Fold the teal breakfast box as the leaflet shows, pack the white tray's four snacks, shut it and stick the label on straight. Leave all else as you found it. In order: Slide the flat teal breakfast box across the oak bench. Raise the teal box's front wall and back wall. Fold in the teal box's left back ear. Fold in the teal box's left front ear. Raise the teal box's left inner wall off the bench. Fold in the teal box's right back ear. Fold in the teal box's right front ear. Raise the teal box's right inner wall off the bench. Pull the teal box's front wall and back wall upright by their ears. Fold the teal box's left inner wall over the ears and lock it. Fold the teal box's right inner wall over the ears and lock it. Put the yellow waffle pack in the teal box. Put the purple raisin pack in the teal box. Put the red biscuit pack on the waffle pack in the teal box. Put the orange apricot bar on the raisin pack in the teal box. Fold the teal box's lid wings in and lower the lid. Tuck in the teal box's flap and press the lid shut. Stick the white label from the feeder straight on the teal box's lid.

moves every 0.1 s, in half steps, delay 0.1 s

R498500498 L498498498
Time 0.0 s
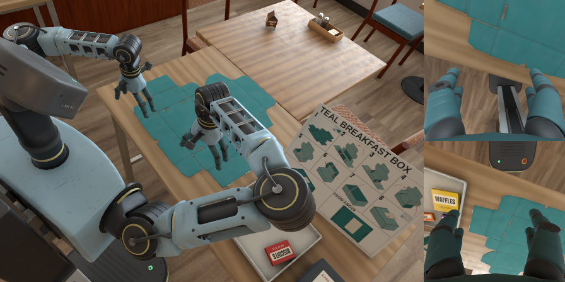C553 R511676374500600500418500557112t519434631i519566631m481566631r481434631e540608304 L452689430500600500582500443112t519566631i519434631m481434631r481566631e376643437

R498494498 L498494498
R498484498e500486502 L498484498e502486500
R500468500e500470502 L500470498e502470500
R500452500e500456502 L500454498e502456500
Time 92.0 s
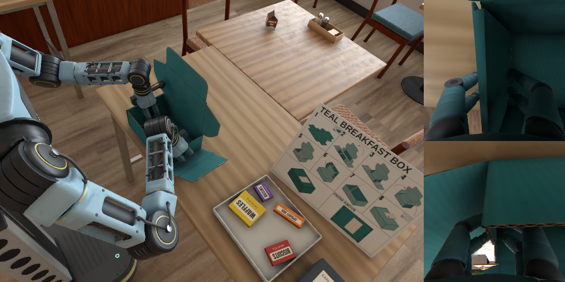C553 R497712396534590527439499580000t517493631i519508627m481509631r481493625e481660305 L459714441504599509562505422030t518530631i519483632m481477631r481532631e381669438

L495494503478500483500t500479494i500527486m500529487r500470491
L495494503476500481500t500474490i500535478m500536480r500462484
L496494501474500480500t500481492i500530480m500526485r500472487
L498494502477500479500t500482493i500527484m500521489r500475488
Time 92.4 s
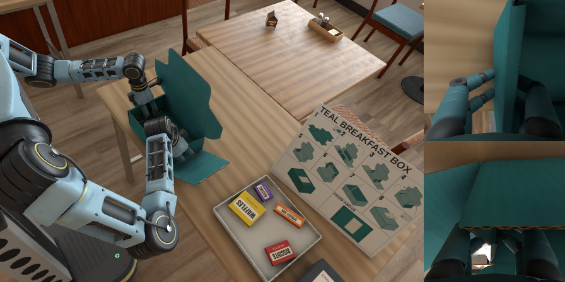C553 R497712396534590527439499580000t517493631i519508627m481508631r481493626e481660305 L459713441513599497562490423003t518515628i519496626m481496625r481515627e377670439

L498494502477500479500i500525485
L496496501478500481500i500525486
L498496500484502488500t500481491r500473486
hold
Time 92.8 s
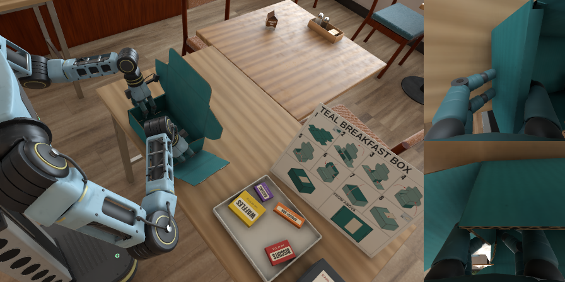C553 R497712396534590527439499580000t517493631i519508626m481508631r481493626e481660305 L459713441524596485561473425003t518516629i519496627m481496626r481515629e371671439

hold
hold
hold
L498496498489500490500t500485493i500521488m500517491r500479489
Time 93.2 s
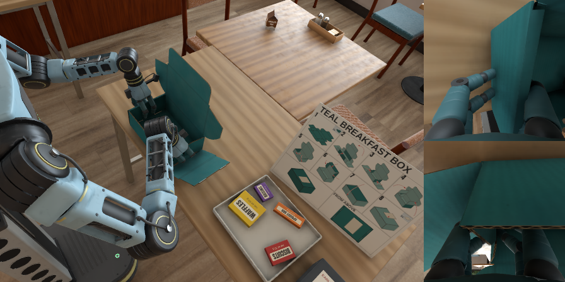C553 R497712396534590527439499580000t517493631i519508626m481508631r481493626e481660305 L459713441524596484560472425003t518516629i519496627m481496626r481515629e371671438

L496496499480500483500t500488495i500517491m500513494r500483492
L496496501467502473500t500490496i500514493m500510496r500486494
L494498501456502466500t500491496i500513494m500509496r500488495
L494502503456502464500t500493497i500513494r500491496
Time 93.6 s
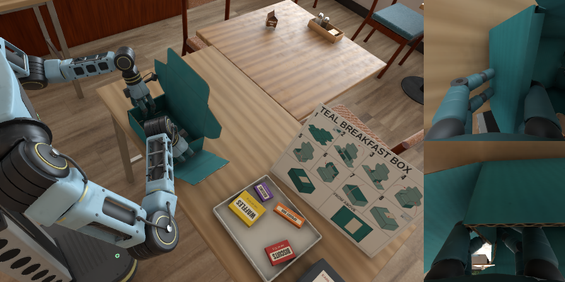C553 R497712396534590527439499580000t517493631i519508627m481508631r481493625e481660305 L459713441531592475558461428006t518515629i519493629m481492628r481514628e368672438

L495510503462500469500t500494498m500512495r500493498
L496516501t500495498r500494498
L498522500i500517492m500514494r500494498
L498524500491502491500t500495498
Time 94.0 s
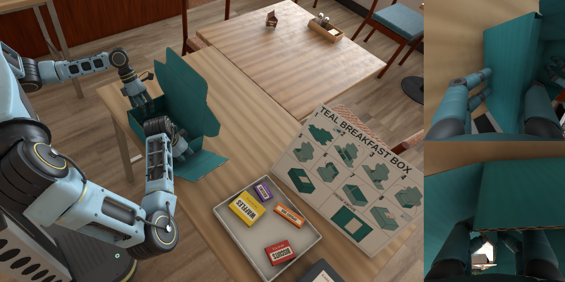C553 R497712396534590527439499580000t517494631i519508627m481508631r481493625e481660305 L459713441543581461552442437011t518516629i519489631m481488630r481516628e364673436

L498526498493502493500r500491498
Li500516493m500513495
L498524498
hold
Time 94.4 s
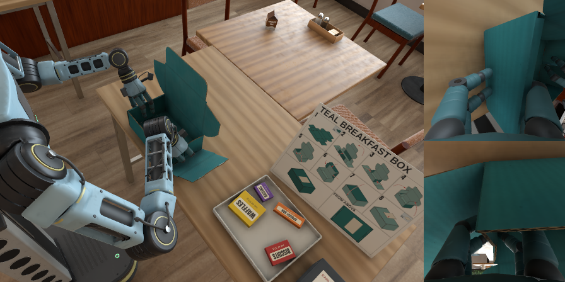C553 R497712396535590528439499580000t517494631i519508627m481508631r481493625e481660305 L459714442543581460551442437012t518519629i519490630m481489629r481519628e364673436

hold
L498526498t500496499i500508497m500506498r500494499
Lt500499500i500499500m500499500r500499500
L498528498t500502500i500498500m500498500r500502500
L498528498i500498500m500497501
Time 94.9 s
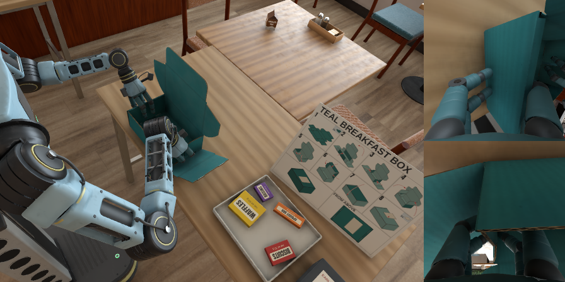C553 R497712396534590528439499580000t517494631i519508627m481508631r481493625e481660305 L459714442544580460551441437017t518523630i519490629m481489628r481524628e364673436

L498528498m500498501
Lt500501501i500497502m500495503r500503503
L496528497t500497500i500503500m500500501r500496502
Lt500494500i500505499m500503500r500493501
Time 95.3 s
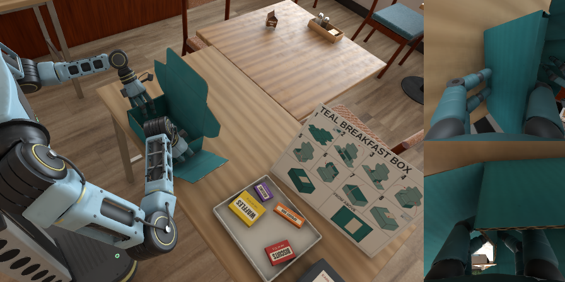C553 R497712396534590527439499580000t517494631i519508627m481508631r481493625e481660305 L459715442545579459549439438024t518528630i519488629m481486629r481530629e364674436

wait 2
Rt501500500i500497499m500499500r500503499 L496520497
Rt499500500i500501500m500501500r500500501 L496514497
Rt500498500i500502500m500502500r500498500 L496508497
R500498502t500496499i500504500m500504499r500496500 L496502497
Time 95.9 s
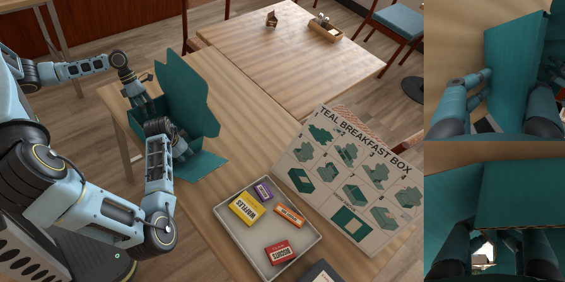C553 R497712396534590527439499580000t517493632i519508627m481509632r481493626e481660305 L459715441545579459550439438023t518528631i519489629m481486629r481530630e364674435

R500488500t501485499i500513502m500512499r500486502 L496502497
R500472500t501484500i500516503m500513500r500481504 Lt500496499i500507498m500506498
R500446498t501488500i500512503r500483504 Li500506498m500505499r500496500
R500422498t501495500i500504502r500488503
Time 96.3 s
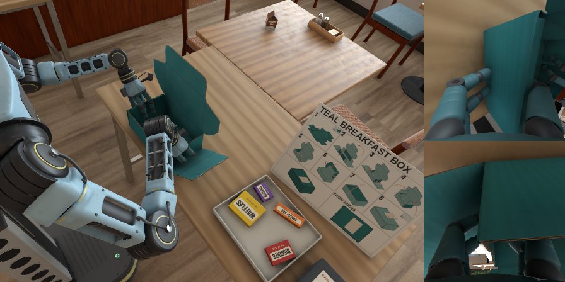C553 R497710396534590527439499580026t518479631i519521629m481520631r481479629e482659305 L459714442545579458549439438021t518524630i519488630m481485630r481525630e363674435

R503400494501508508500t501500500r500494502
R510392487502518516500i500499501r500500501 Lt500499500i500504498m500503499r500499500
R524400471503540539500r500505501 Lt501500500i500503499m500501499r500500501
R538416457506560557500 Lt500501501i500502500m500500499r500501501
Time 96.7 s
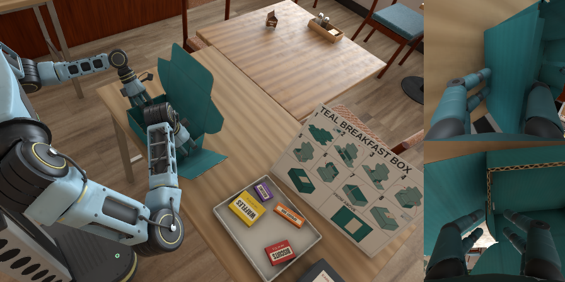C553 R498693395531591526444495583029t519477631i519523631m481523631r481472631e486656305 L459714442545579458549439438021t518524630i519488630m481485630r481526630e363674435

R546432446508574572500r500504500 Li500501500m500499500r500501501
R548440444510580578500
R548444442509580580500 Lm500501500
R548448442509580580500e510480471 Li500503499m500502500r500498500
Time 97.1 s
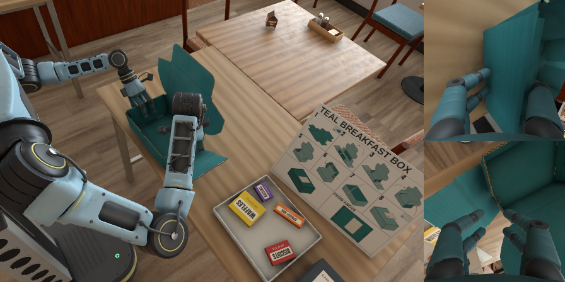C553 R504683387506597524482478596029t519477631i519523631m481523631r481476631e487654303 L459714441545578458549438438025t518527631i519487631m481484630r481528631e363674435

R549456440508582578500e511478465 Lt500497499i500504499m500503500
R549466438506582575500e507480463 Le499498506
R549482438502582575500e502480456
R547498436500582575500e496486457 Li500503499m500501500
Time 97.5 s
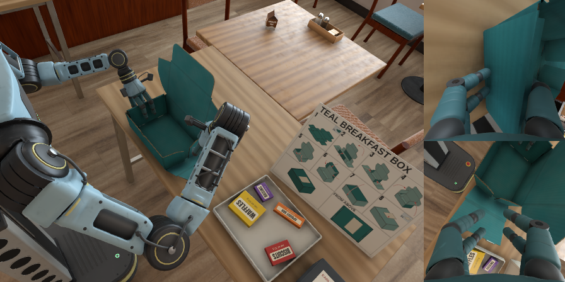C553 R512675378475591533540478589029t519477631i519523631m481523631r481477631e488651298 L459714441545579458549438438024t518527631i519487631m481484630r481528631e363674436

R547512436496584574500 Lt500499500
R545522434496584576500
R545526434494582576500 Li500502499
R543528433494582576500
